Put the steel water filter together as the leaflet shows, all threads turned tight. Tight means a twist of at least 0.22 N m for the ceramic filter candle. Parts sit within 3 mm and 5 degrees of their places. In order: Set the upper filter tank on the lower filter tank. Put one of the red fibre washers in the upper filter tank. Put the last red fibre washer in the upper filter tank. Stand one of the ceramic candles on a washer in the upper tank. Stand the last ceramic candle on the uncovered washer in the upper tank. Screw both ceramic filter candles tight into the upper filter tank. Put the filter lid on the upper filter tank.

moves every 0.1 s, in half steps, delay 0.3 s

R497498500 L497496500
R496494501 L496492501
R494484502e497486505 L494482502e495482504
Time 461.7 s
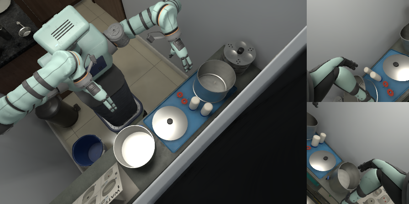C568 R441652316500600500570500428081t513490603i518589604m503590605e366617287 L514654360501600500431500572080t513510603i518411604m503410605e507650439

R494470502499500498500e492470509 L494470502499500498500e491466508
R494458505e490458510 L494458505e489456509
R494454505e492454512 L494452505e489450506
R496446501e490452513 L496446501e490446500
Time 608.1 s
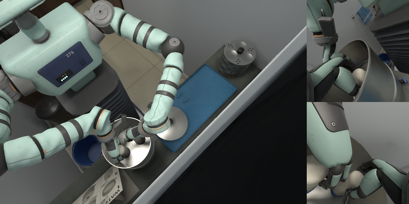C568 R451679270500600500524500403044t515509605i518566605m503565606e396593257 L468679287500600500594500534044t513489605i517433605m503433606e507633362

R496496501500404497500t499498500 L497496500499406499500t499503500m501496499
R496498501500404500500t499501500 L496496501500406500500i501500500m501500500e504466510
R497498503500404500500 L497496500500406500500m501501500
R500498503501404499500e453492491 L499496499497406500500i500501500m500501500
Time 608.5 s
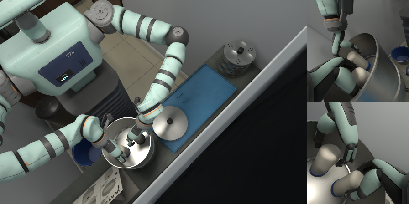C568 R451679270500600500573500432054t513505605i518571606m503572606e384598248 L468679287501600501560499580054t513493605i517427606m503427606e511628370

R500498503501408499500 L500496500497408500500t500499500
R500494503501422499500 L501496501499422499500
R503492500500438497500e504490504 L501496501499434499500
R503494500500442497500e484550482 L499496501500440500500
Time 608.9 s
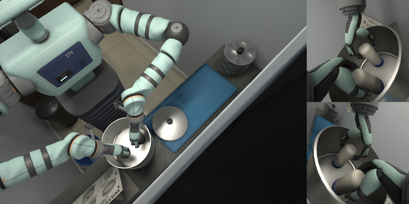C568 R451680271499600500600501497054t513506605i518572606m503573606e370601243 L468679286500600500493500600054t513494605i518428606m503428605e511622369

R497498503500430500500 L499498501501430499500
R494498503500414500500 L497498500501414499500
R496496501501406499500 L497496500500406500500
R497496503503408500500 L500496500500408500500
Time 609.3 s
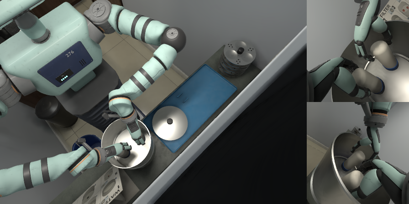C568 R451679271500600499589501545054t513506605i518572606m503573606e369601242 L468679287499600500445500584053t513493605i517428606m503428605e507620361

R500498506501438499500 L500496503501438499500
R500498506500474500500 L500496506501474499500
hold
L500496506
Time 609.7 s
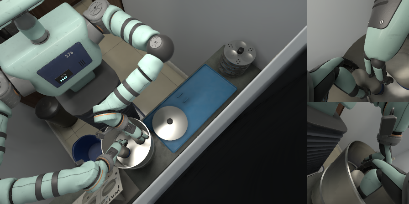C568 R451679270500600500543499590054t513506605i518572606m503573606e372617240 L468679286500600500406500533053t513493605i517428606m503428605e496611346

hold
hold
Rt500504500i499496500m500495500 Lt500497500i500504500m500505500
Lt500496500
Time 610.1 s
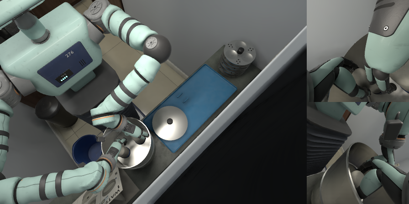C568 R451679271500600500538500593054t513506605i518572606m503573606e374619241 L468679286500600500404500528053t513493605i517428606m503428605e493609344

Rt500504500i500496500m500495500 Li500504500m500505500
Rt500504500i500495500m500494500 Lt500496500i500505500m500505500
R499496504t500504500i500495500 Lt500496500i500505500m500505500
Rt500504500i500500499m500500499 Lt500501500i500505500m500505500
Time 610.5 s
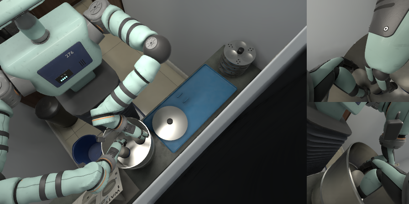C568 R451679270500600500538500592047t513509605i518569606m503569606e374619241 L468679286500600500404500528047t513491605i517431606m503432605e493609344

Rt500505499i500497499m501498499 Lt500495499m500502499
Rt501513498i500492499m501495499 Lt500487498i500508499m500503499
Rt501520496i499486498m501492498 Lt501478496i500512497m500505498
Rm500491498 Lm500506498
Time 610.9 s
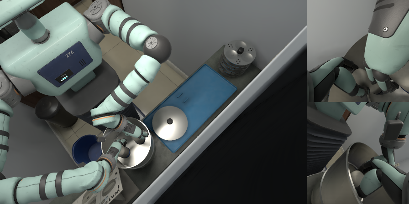C568 R451679271500600500538500592043t513511605i518567605m503567606e374619241 L468679286500600500404500528043t513491605i517434606m503435606e493609344

R499496504500516500500t501520496i499485498m500490498 L499496501500516500500t501478496i500514497m500509498
R500498503500552500500 L499498501500554500500
R500498503497584500500t502519496i500487498m500492498e459454494 L499498504499584501500
R500498503497596500500t502520496 L500498506499594501500
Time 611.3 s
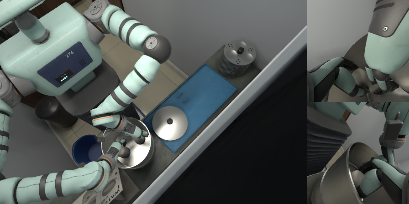C568 R451679271500600500540500592040t513513604i518566605m503566605e374619241 L468679286500600501404500529040t513488604i518435605m503435605e493609344

R500498503500590500500t502521496i500486497m501491498e496410516 L500498506499590501500
R499498501501576499500 L501498504500578500500
R497498503500564500500e516446518 L500498503500566500500
R496498504501564501500e500508497 L500498503499564501500e521510545
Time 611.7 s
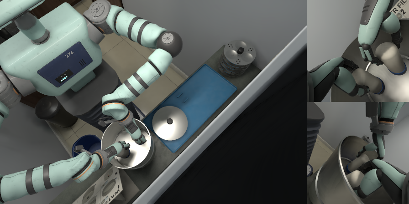C568 R451680271500600499585501552040t513513604i518565605m503565605e367610240 L468679286500600501438499578040t514488605i518435605m503436605e504618355

R497500503500578500500 L500500503499578501500
R500498500499590499500 L499498504500590500500
R500498500499596499500 L500498506500596503500
R500498500499598499500 L501498504500596503500
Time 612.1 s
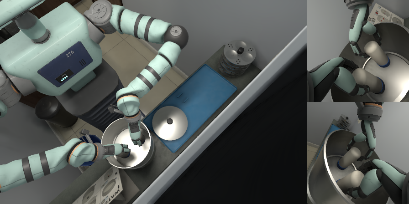C568 R451680271499600501600501503040t512513604i519565605m504566605e369599243 L468679286500600500486500599040t515488605i518435605m503436605e510623366

R500498503499598501500e583482533 L501498501499596501500
R500498503499596501500 L501498501500596503500t499480496i499516497m501509498
R499498501500596500500e590462559 L500498503501596501500
R499498501500588500500 L499498501499588501500
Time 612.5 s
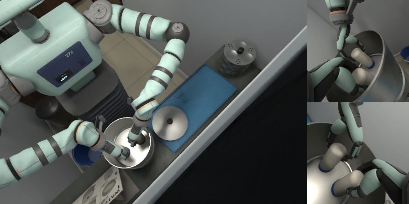C568 R451680271501600501577500437040t514513605i519565605m504565605e377602244 L468679286501600500555499584040t514487605i518434605m503435605e511624371

R499498501499554501500 L499498501499554501500
L499498501501518501500
Rt501518496i498489498m500493498
Rt501515498i498491499m500494499
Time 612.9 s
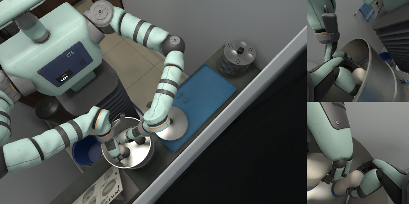C568 R451680271500600500522500403040t514512605i519565605m504565605e395595255 L468679286500600499595500533040t514487605i518434605m503435605e507631363

Rt501511498i499493499m500495499 Lt500486498i499511499m501507499
R499498501500498500500t500504500i500498500m500499500 L499498501500498500500t500496500i500503500m500502500
R497498500500494500500t499500500i501500500m500501500 L499498501500496500500t500501500i500499500m500499500
R499498501500492500500t500499500i501501500 L499498501500492500500t500501500i500499500m500499500
